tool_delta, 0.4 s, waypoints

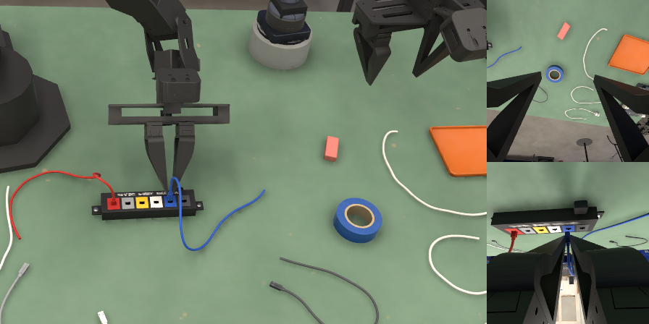R 9 686 585, 12 69 -71, 99 1 17, 5. L 270 532 669, 3 100 -3, 93 -2 37, 66. Camera 1528, 11 73 68, 99 -15 0

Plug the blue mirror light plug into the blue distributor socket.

R502501501500500500495 L500500500500500500500
